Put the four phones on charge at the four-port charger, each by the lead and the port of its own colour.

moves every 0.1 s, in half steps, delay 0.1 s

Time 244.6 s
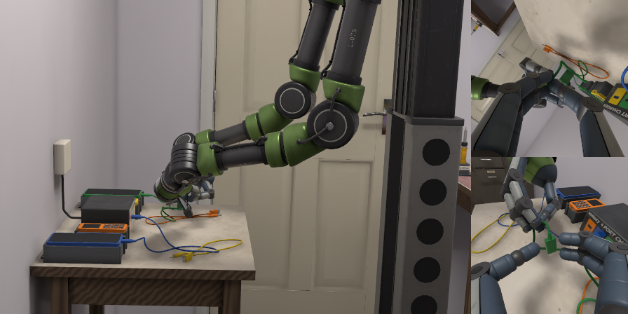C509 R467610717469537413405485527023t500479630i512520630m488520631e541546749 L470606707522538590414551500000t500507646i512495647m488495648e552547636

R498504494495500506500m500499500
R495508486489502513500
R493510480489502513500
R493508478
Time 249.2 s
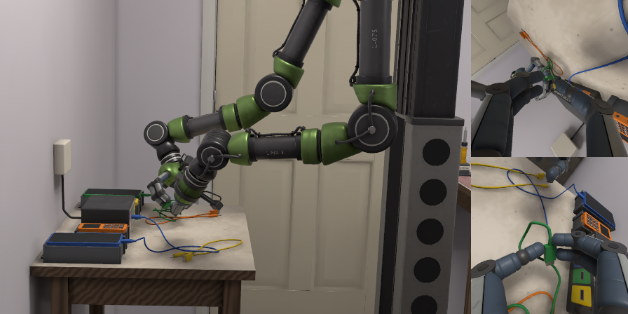C509 R457615715496554416425443467011t500485629i512512630m488515630e526541748 L471605689483551584445566449017t500518646i512484646m488484647e572548631

R475512506536450543500 L515504467484444475500
R475512506533450542500 L515506467485444476500
R475512503533448542500 L515506467485444476500
R474514502533450542500 L515506467487444475500
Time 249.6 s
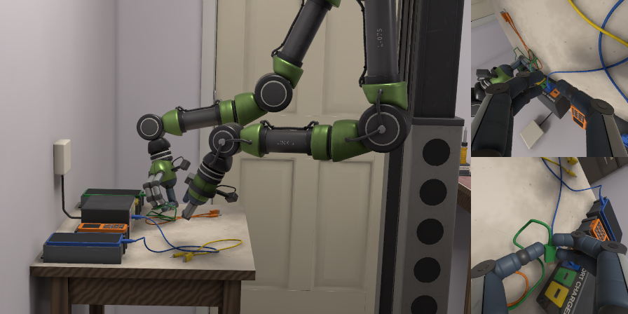C509 R453617717503570429455437436010t500485629i512512630m488515630e525541744 L473606683466562571475567430017t500518646i512484646m488484647e578547629

R476514500536450543500 L515506467487444475500
R476516500536450543500 L514504468487444475500
R477516499535450541500 L514504468486444473500
R480516500528460534500 L512504469486444473500
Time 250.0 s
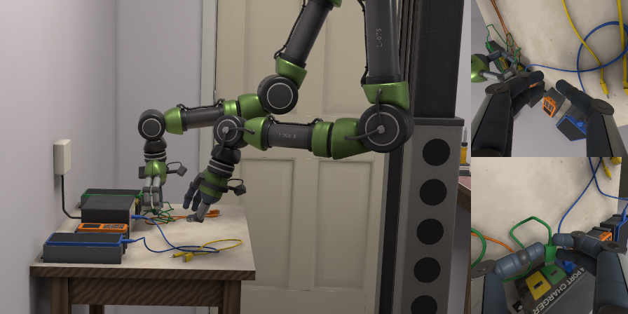C509 R448620717503584446493446416010t500485629i512512630m488515630e528542741 L475608676455573552510562422017t500518646i512484646m488484647e578547627

R484514499517474523500 L512506469486444473500
R489510498 L512508469484444475500
L513508471484444475500
L513510471486444473500
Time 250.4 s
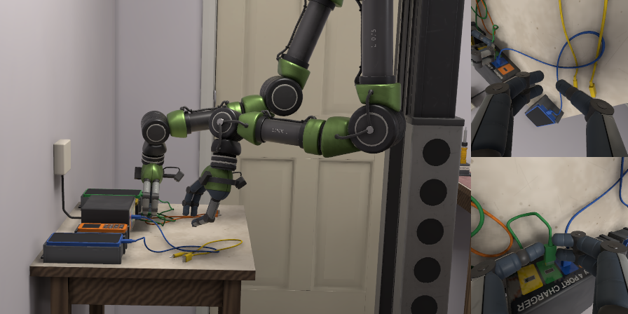C509 R445623717500589455513455412010t500485629i512512630m488515630e530543739 L477609670453583530544551426017t500518646i512484646m488484647e574547629

L513510471486444473500
L512514472487446475500
L510520470487450475500
L508524477489460481500
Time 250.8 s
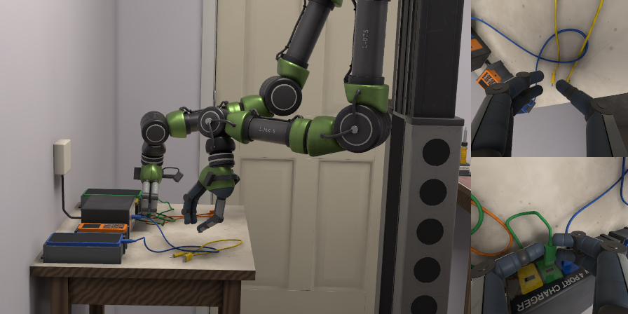C509 R445623717500589455513455412010t500485629i512512630m488515630e530542739 L479612665460591508573537442017t500518646i512484646m488484647e567548632

L505526484
L504520492496490495500
hold
hold
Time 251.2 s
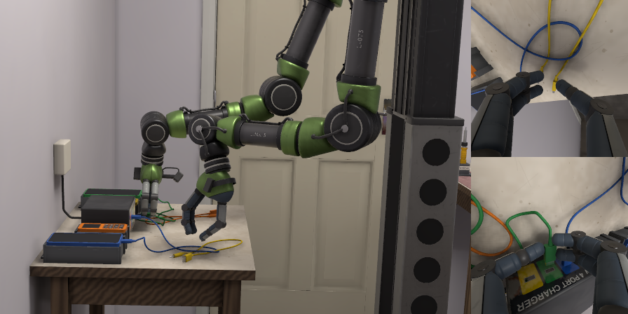C509 R445623717500589455512455412010t500485629i512512630m488515630e530543739 L480616662466594499583529452017t500518646i512484646m488484647e562548634

hold
R498498501506498498500
R491496501509494496500
R487496502509492496500
R486496501509492496500
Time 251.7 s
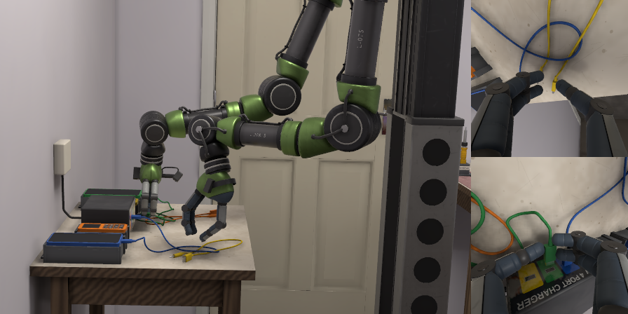C509 R444623717501590457513457411010t500485629i512512630m488515630e528542738 L480616662466594499583529452017t500518646i512484646m488484647e562548634

R487498499
R489498498
R490496500 L503500500
R488496501
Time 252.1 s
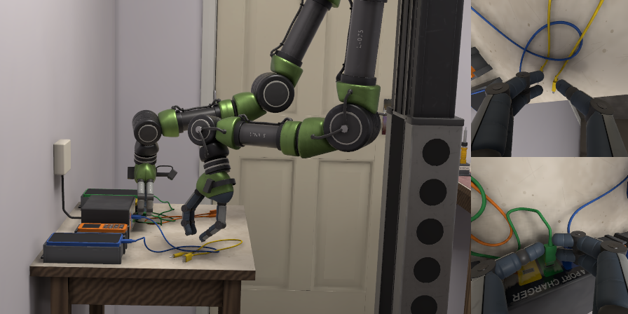C509 R442623718505592461515460409010t500485629i512512630m488515630e524540737 L480616662466594499583529452017t500518646i512484646m488484647e562548634

R488496501
hold
hold
hold
